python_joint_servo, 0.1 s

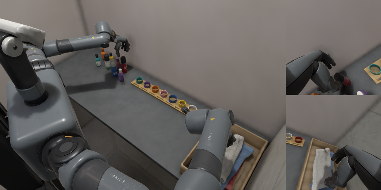R joints 92 88 -95 109 -109 53 -122, 567 -254 206, 0 -2 -100, 99 -12 0, 58, tips 17 9 124, 27 84 125, 6 84 125, -16 84 121. L joints -14 76 9 115 50 -66 48, 510 510 178, 0 0 -100, -91 -42 0, 52, tips 17 -13 124, 27 -81 125, 6 -81 124, -16 -81 121. Torso joints 666. Base. Camera 150 -534 933, 29 63 -72, 89 -46 -4
right.servo_j([1.601, 1.529, -1.657, 1.907, -1.904, 0.921, -2.134])
right.gripper.move(0.058)
right.move_thumb(0.017, 0.009, 0.124)
right.move_index(0.027, 0.084, 0.125)
right.move_middle(0.006, 0.084, 0.125)
right.move_ring(-0.016, 0.084, 0.121)
left.servo_j([-0.237, 1.318, 0.163, 2.002, 0.864, -1.145, 0.832])
left.gripper.move(0.052)
left.move_thumb(0.017, -0.013, 0.124)
left.move_index(0.027, -0.081, 0.125)
left.move_middle(0.006, -0.081, 0.124)
left.move_ring(-0.016, -0.081, 0.121)
torso.move(0.666)
base.move(0.000, 0.000, 0.000)

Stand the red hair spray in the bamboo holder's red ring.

right.servo_j([1.596, 1.537, -1.658, 1.895, -1.886, 0.912, -2.169])
right.move_thumb(0.017, 0.010, 0.124)
right.move_index(0.027, 0.083, 0.125)
left.servo_j([-0.235, 1.318, 0.163, 1.985, 0.866, -1.155, 0.838])
left.move_index(0.027, -0.080, 0.124)
left.move_middle(0.006, -0.082, 0.124)
